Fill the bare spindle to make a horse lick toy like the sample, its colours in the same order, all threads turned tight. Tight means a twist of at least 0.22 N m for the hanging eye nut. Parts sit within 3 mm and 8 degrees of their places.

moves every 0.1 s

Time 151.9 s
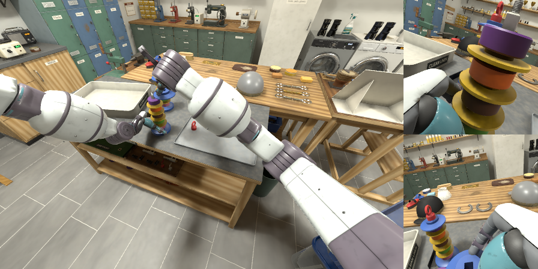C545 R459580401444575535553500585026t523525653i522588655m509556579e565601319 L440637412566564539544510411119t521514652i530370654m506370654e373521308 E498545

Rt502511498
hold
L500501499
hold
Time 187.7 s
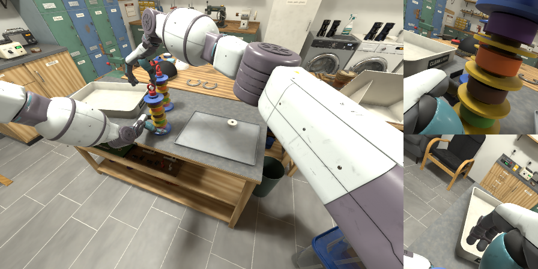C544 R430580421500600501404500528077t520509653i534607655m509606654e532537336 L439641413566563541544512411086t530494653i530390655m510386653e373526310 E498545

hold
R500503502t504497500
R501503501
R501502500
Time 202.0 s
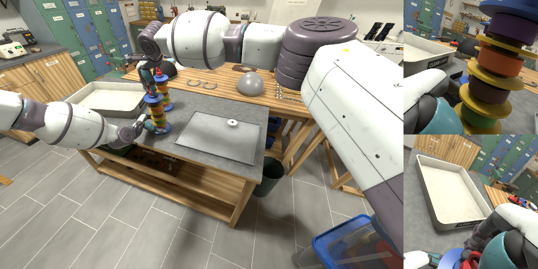C544 R439587415500600500443500582021t522533653i533572654m509577655e553526337 L439641414567561542543514411088t531496653i530390655m509387653e369531308 E498545

R501501505500508500500
R501501505500504500500
hold
hold
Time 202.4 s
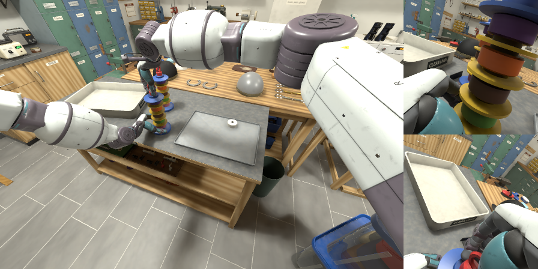C544 R439587415500600500448500586021t522533653i533572654m509577655e552526337 L439641414567561542543514411088t531496653i530390655m509387654e369531308 E498545

R501501504499507500500
R501501504499512500500e493490499
R501500504500514500500
R501500504500514499500t504525492m499484493
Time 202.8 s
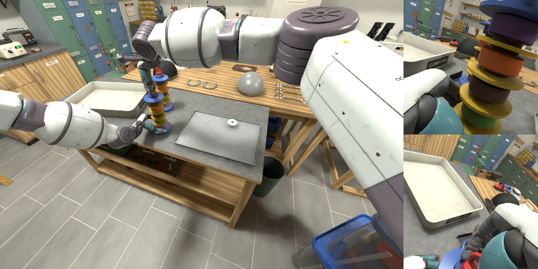C544 R438586415500600500457500591020t524534653i533571654m509577655e550523336 L439641414567561542543514411088t531496653i530390655m510387654e369531308 E498545

R502500505500510500500
hold
R502500504
hold
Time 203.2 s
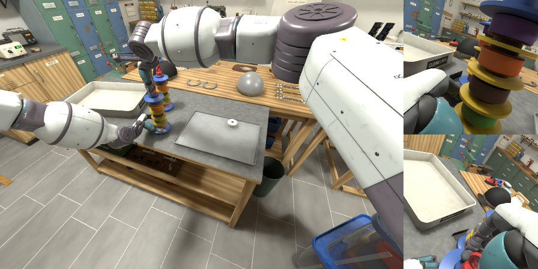C544 R438586415500600500467499594020t523535653i533571654m509578655e549522336 L439641414567561542543514411088t531496653i530390655m510386654e368531308 E498545

hold
R501500504499506500500
R502500504499511500500
R502500504500513499500t504525492
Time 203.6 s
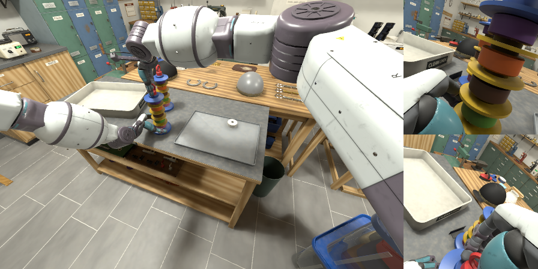C544 R439586415499600500476500597020t523535653i533571654m509578655e548522336 L439641414567561542543514411087t531496653i530390655m510386654e368531308 E498545

R501500503500512499500
R501500503500508500500
hold
hold
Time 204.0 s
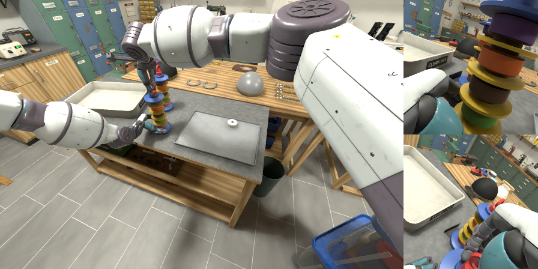C544 R438586415500600501484499599020t521535653i533571654m509579655e545521336 L439641414567561542542514411087t531496653i530390655m510386654e368531308 E498545

R500502503500500500500
hold
Ri499493497m499482492
hold
R500503503500500500500
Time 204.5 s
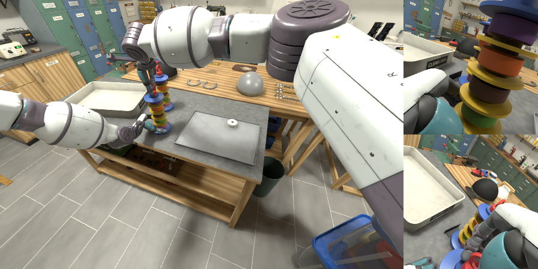C544 R438587415500600501482499598019t521535653i534570653m509578655e545521336 L439641414567561542542514411087t531496653i530390655m510386654e368531308 E498545

hold
R500502503
hold
Rt505523493m499483492
R500501503499502500500t503512497i499497499m499491497
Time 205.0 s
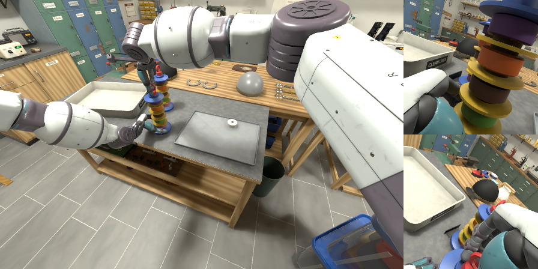C544 R438587415500600501482499598020t521534653i534570653m509578655e546521336 L439641414567561542543514411087t531495653i530390655m510386654e368531308 E498545

R501500503498505500500t501500500i500501500m500499500
R502500503499505500500t500499500m499500500
R501500503499504500500m500500499
R501501503499503500500t500500499i500500499m500500499
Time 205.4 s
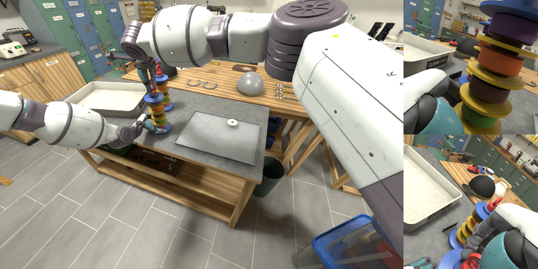C544 R439586415500600500488500599024t521532653i534573654m509580655e545521336 L439641414567561542543514411087t531495653i530390655m510386654e368531308 E498545

R500502503500503500500t500499500i500500499m500501500
R500503502500492499500t500496500i500505500m500505500
R499504502499474499500t500492500i500514500m500508500e518503501
R500504502499463500500t500491500i499519500m500510499e524507502
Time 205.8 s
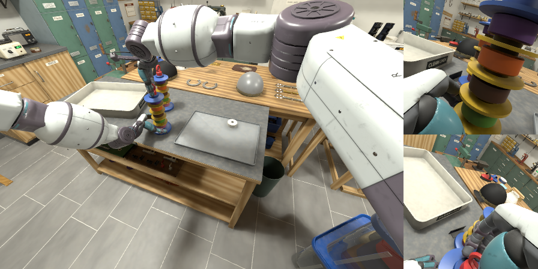C544 R439586415501600500472500596033t521528653i534579654m509585655e547521336 L439641414567561542543514411087t531495653i530390655m510386654e369531308 E498545

R501503503499461500500t500492500i499515501m500509500e522513502
R500504503499463500500t500497500i499507501m500505500
R498504503499465501500
R498504503498465501500t500501500
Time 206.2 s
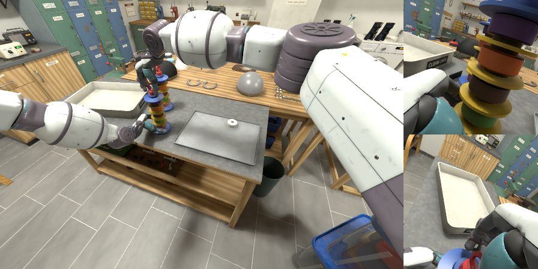C544 R439586415501600501422500563051t521522653i533593655m509593655e554529337 L439641414567561542543514411087t531495653i530390655m510386654e368531308 E498545

R500504503498465500500
R499504503499466500500
R498503503499477501500
R498504502499490501500
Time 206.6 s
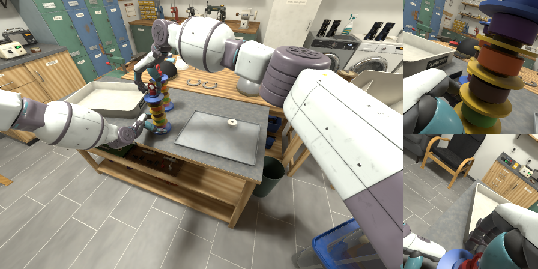C544 R439586415499600500404499528050t521522653i533593655m509593655e549539337 L439641414567561542543514411087t532495653i530390655m510386654e368531308 E498545

hold
R500503503
Rt500501500i500499500m500499500
R500504505t500504500i500495500m500495500
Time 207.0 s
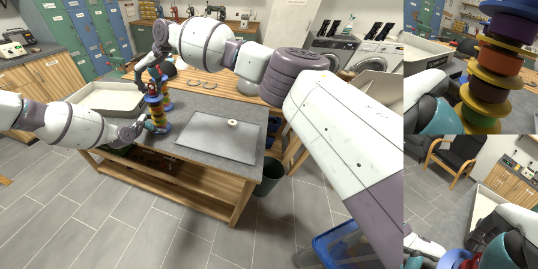C544 R439586415499600500404499527049t521523653i533593655m509592655e548540337 L439641414567561542543514411087t532495653i530390655m510386654e368531308 E498545

R500506506t500505500
R500505506i500495500m500495500
Rt500504500i500495500m500495500
Rt500503500i500495500m500495500
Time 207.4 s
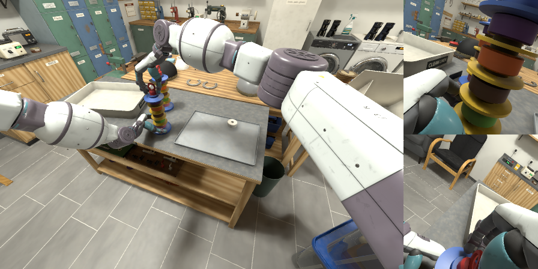C544 R439586416499600500404499527037t521528653i533586655m509586655e548540337 L439641414567561542543514411087t532495653i530390655m510386654e368531308 E498545

R500503503t500504500i500495500m500495500
Rt500504500i500495500m500495500
Rt500504500i500495500m500495500
Rt500499500i500495500m500495500
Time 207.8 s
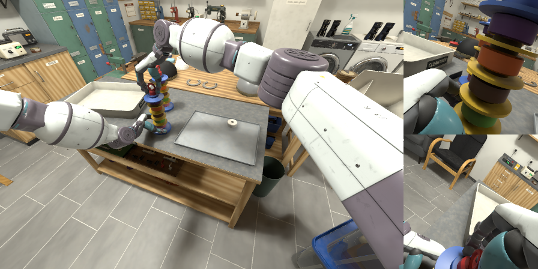C544 R439586416499600500404499527028t522531653i533580655m509579655e548540337 L439641414567561542543514411087t532495653i530390655m510386654e368531308 E498545

Ri500495500m500495500
Ri500495500m500495500
Ri501500500m500494500
Rt500504499i500498499m500498499
Rt501514497i499493498m499495497
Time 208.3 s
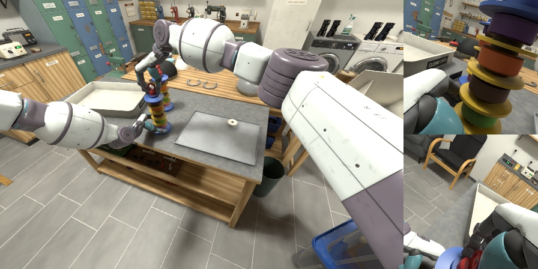C544 R439586416499600500404499527026t521529653i534577655m509575655e548540337 L439641414567561542543514411087t532495653i530390655m510386654e369531308 E498545

Rt502523495i498489497m499491495
Rt502519496i499491497
Rt502519496i499490497m500490496
hold
Rt501519495i498489497
R499503502
hold
Rt502521494i498489496
Rt502524493i498487495m499488495
Rt503526492i497486495m499487494
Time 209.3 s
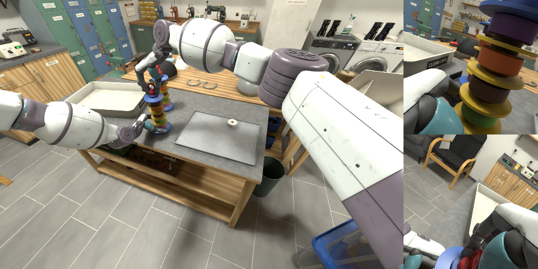C544 R439587416499600500404499527022t521533653i534575655m509574654e548540337 L439641414567561542543514411087t532495653i530390655m510386654e368531308 E498545

R499503502500502499500
R499503502500507499500
R499503503499511500500
R499503503500513501500
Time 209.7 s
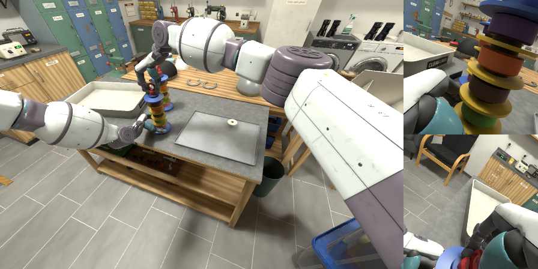C544 R439587416500600500407500536021t520533653i533575654m509574654e550539337 L439641414567561542543514411087t532495653i530390655m510386654e368531308 E498545

R500503503500514500500
R500503503500514500500
R499503504500513500500
R500502504500513500500t509526493i498488496
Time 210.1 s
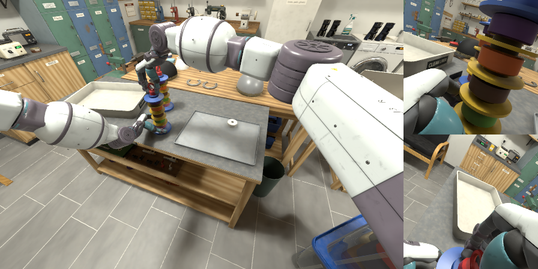C544 R439587416500600500415500553020t516533652i534573654m509575654e553536337 L439641414567561542543514411087t532495653i530390655m510386654e369531308 E498545

R500502504500514500500e504488499
R500502504500514500500e502486499
R500502504500512500500t513526493e501488499
hold
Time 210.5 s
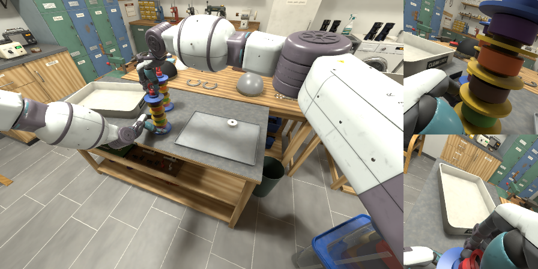C544 R439587416500600500425500566019t514534652i535572654m509575654e554532337 L439641414567561542543514411087t532495653i530390655m510386654e369531308 E498545

Rt515526493
hold
hold
R499502504500505499500t516526493m498486494
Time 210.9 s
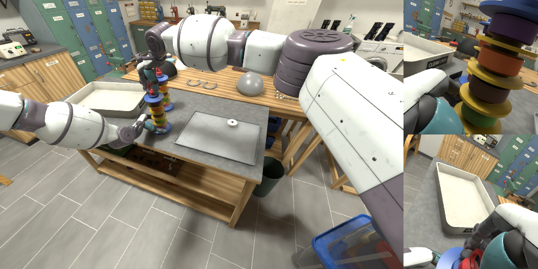C544 R439587416499600500427499569019t515534652i535573654m509575654e554531337 L439641414567561542543514411087t532495653i530390655m510386654e369531308 E498545

R499502504500509499500
R500502504500511499500
R499502504500510500500t515527492m500488495
R500502504
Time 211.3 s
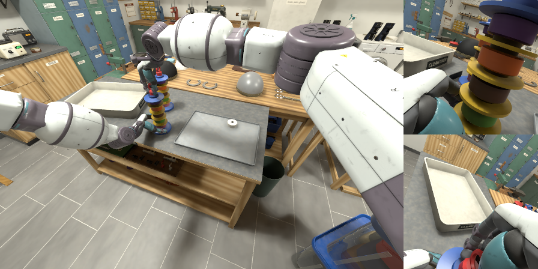C544 R439587416499600500436499577019t520533653i534572654m508574654e554529337 L439641414567561542543514411087t532495653i530390655m510386654e369531308 E498545

R500502504499503499500
hold
hold
R500502504500506500500
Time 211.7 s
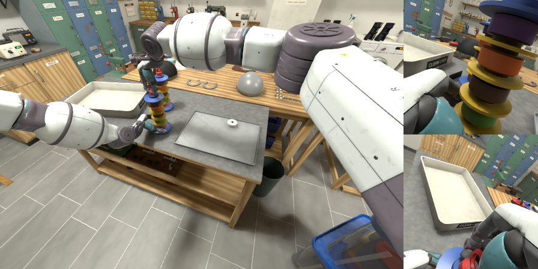C544 R439587416500600500438500578019t521533653i535572654m509574654e554529337 L439641414567561542543514411087t532495653i530390655m510386654e369531308 E498545

R500502504500511500500
R500502504500513499500e493488499
R499501504500512499500i496488495
R499501504499508499500
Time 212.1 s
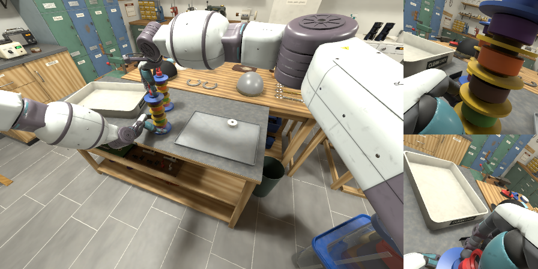C544 R439587416500600501450499587020t521533653i534572654m509574654e552526336 L439641414567561542543514411087t532495653i530390655m510386654e369531308 E498545

R500501504499504500500
hold
hold
R500503503500500500500
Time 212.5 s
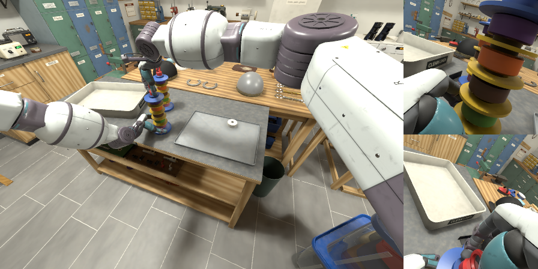C544 R439587416499600500452499588020t520533653i534572654m509574655e552525336 L439641414567561542543514411087t532495653i530390655m510386654e368531308 E498545

hold
hold
hold
R499503503500500500500
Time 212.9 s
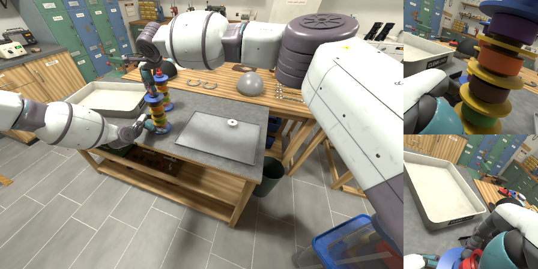C544 R439587416499600501451499587020t521533653i534573654m508574654e553526336 L439641414567561542543514411087t532495653i530390655m510386654e369531308 E498545

hold
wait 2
Rt510525493i498489496
R500502504499503499500t505513497i499495498m500494497
R500501504498505499500t500499500i499500500m500499500
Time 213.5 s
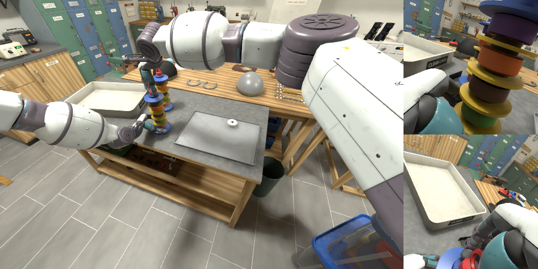C544 R439587416499600501451499587020t521533653i534573654m508574655e552526336 L439641414567561542543514411087t532495653i530390655m510386654e368531308 E498545

R500501504499506499500i499501500m500501500
hold
R500502503500503500500t501501500i500500499m500501500
R500502503499503500500t501500500i500500499m500502500
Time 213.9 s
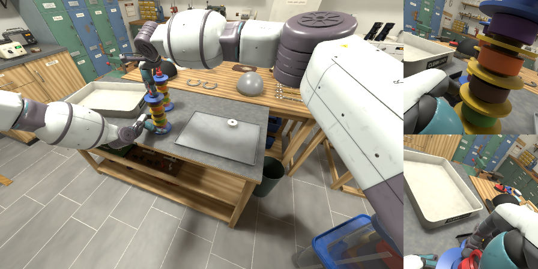C544 R439587416500600500457500590025t520530653i534576654m509576655e551525336 L439641414567561542543514411087t532495653i530390655m510386654e369531308 E498545

Rt501496500i500505500m500506500
Rt501493499i500512500m500511499
R499503502t501492499i499515500m500512499
R499503502500500500500t500497500i500509500m500508500
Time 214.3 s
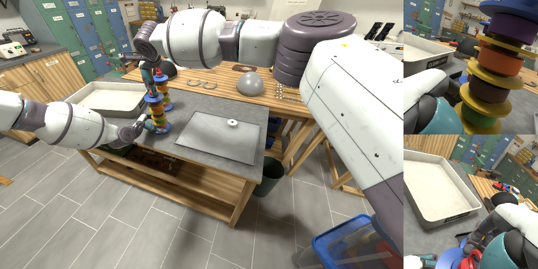C544 R439587416500600500458500591041t521524653i534587654m509586654e551525336 L439641414567561542543514411087t532495653i530390655m510386654e368531308 E498545

Rt500501500
R499503503500497500500t500501500i500502500m500503500
R499503503499485500500t500499500i500503500m500504500
R499504503499472499500
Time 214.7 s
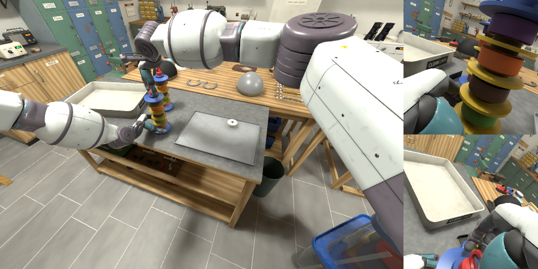C544 R439587416500600500450500586047t522524653i534592654m509591654e552526337 L439641414567561542543514411087t532495653i530390655m510386654e369531308 E498545

R500504503499465500500e508522502
R500504503499464500500e501523502
R500503504499465500500
R499503503499465500500
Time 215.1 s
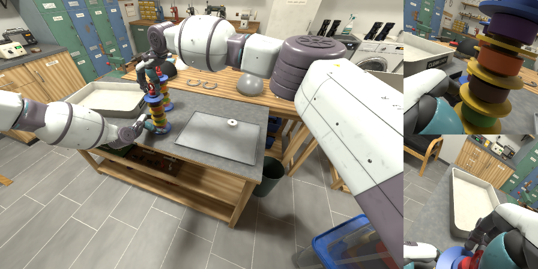C544 R439587416501600501414500550050t521523653i534593654m509593654e552536337 L439641414567561542543514411087t532495653i530390655m510385654e368531308 E498545

R499503503499473501500
R498503503499486501500
hold
R499502502499500499500
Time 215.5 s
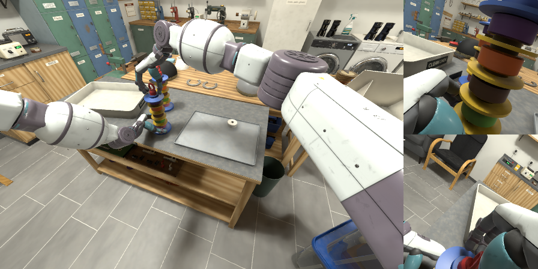C544 R439587416499600501404499527050t521523653i534593654m509593654e548541337 L439641414567561542543514411087t532495653i530390655m510386654e369531308 E498545

hold
R499503503
hold
hold
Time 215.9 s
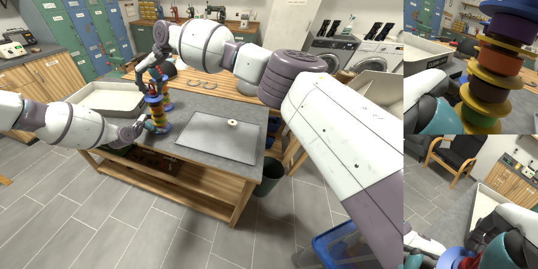C544 R439587416500600500404500527050t521523653i534593654m509593654e548541337 L439641414567561542543514411087t532495653i530390655m510386654e369531308 E498545

R499502504t500502500i500499500m500499500
Rt500505500i500496500m500495500
R498502504
Rt500504500i500496500m500495500
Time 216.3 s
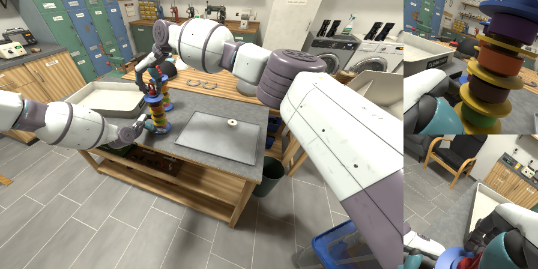C544 R439587416500600500404500527041t522527653i534590654m509588654e547541337 L439641414567561542543514411087t532495653i530390655m510386654e368531308 E498545

Rt500503500i500496500m500495500
Rt500503500i500496500m500495500
Rt500503500i500496500m500495500
Rt500504500i500496500m500495500
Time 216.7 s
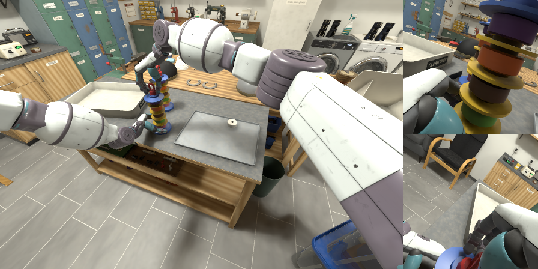C544 R439587416500600500404500527034t522529653i534585654m509582654e547541337 L439641414567561542543514411087t532495653i530390655m510386654e368531308 E498545

Rt500499500i500496500m501495500
Ri500496500m501495500
Ri500496500m500495500
Rt500499500i500496500m500495500
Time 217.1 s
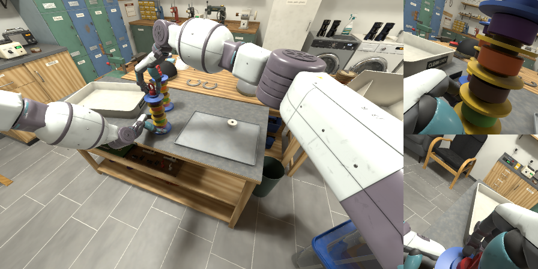C544 R439587416500600500404500527029t521528653i534580654m509576654e547541337 L439641414567561542543514411087t532495653i530390655m510386654e369531308 E498545

Ri500496500m500495500
Ri500496500m500495500
Ri500496500m500499500
Ri500499500
Rt501510499i499497499m499495498
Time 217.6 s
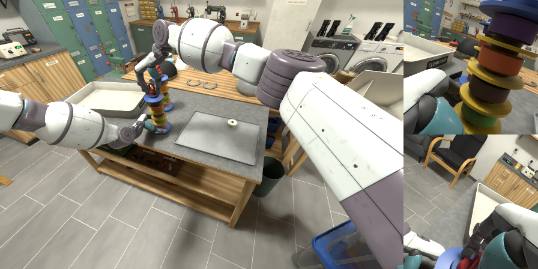C544 R439587416500600500404500527026t521528653i534576655m509574655e547541337 L439641414567561542543514411087t532495653i530390655m510386654e369531308 E498545

Rt501518497i499494498m499491497
Rm499492497
Rt501517496i499493497m500492496
Rt502518495i498492497
Rt502520495i498490497m499489496
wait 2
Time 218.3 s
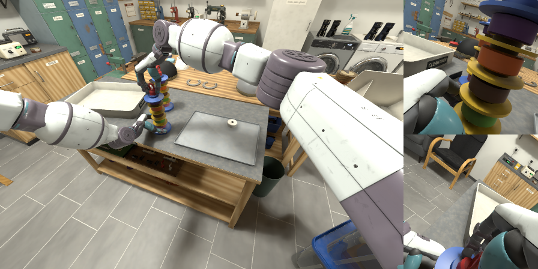C544 R439587416500600500404500527021t521532653i533576654m508571655e547541337 L439641414567561542543514411087t532495653i530390655m510386654e369531308 E498545

Rt502522494i498488497m500489495
R500502503500501500500t502527493i498487496m500487494
R500502503500506500500t503528492i498486496
R500502503499511500500t502522494i499489496m499490495
R499502503499513499500t502520495i499491497e508489499
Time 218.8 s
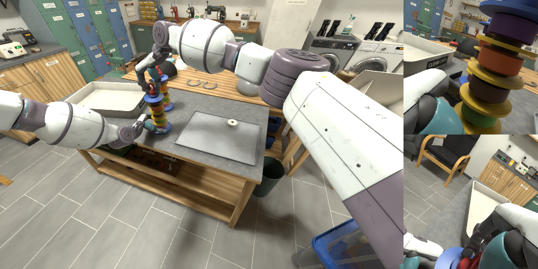C544 R439587416499600500406499535021t520532653i534575654m510571655e549540337 L439641414567561542543514411087t532495653i530390655m510386654e369531308 E498545

R499502503500513499500t504523494i498490496m499488494
R500502503500513500500t505525493i497489496m499487494
R500502503500513500500t506528492i497489496m498485493
R500502503500514500500t507528492
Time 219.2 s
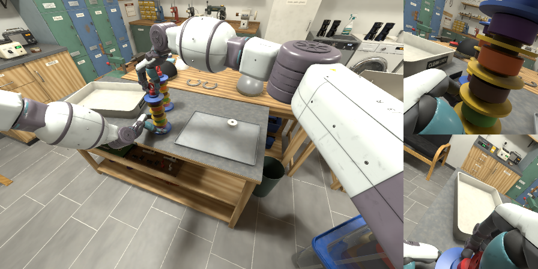C544 R439587416499600500413499550021t517532653i534573654m510572655e553536337 L439641414567561542543514411087t532495653i530390655m510386654e369531308 E498545

R500502503500514500500t509528492e503487500
R500502504500514499500t511528492
R500502504500513499500
R499501502500508500500
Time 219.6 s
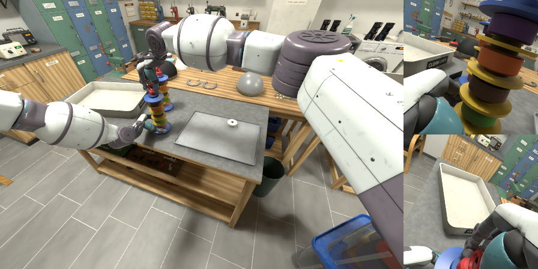C544 R439587416500600500426500567018t516533652i534574654m508570654e554531337 L439641414567561542543514411087t532495653i530390655m510386654e368531308 E498545

hold
Rt512527493i498488496
hold
R498501502499502499500t513526493i497487496
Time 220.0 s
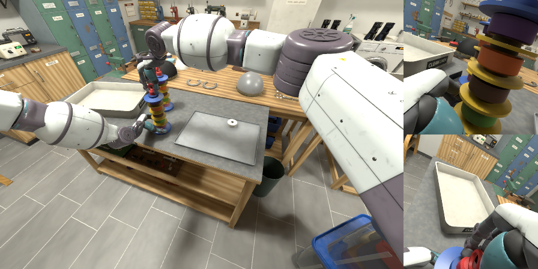C544 R439587416499600500427499569018t516534653i534574654m508570654e554531337 L439641414567561542543514411087t532495653i530390655m510386654e368531308 E498545

R498502502499505499500
R497502502500508500500
R498501502500510500500t514526492i497486495e498489499
R498501502500511500500
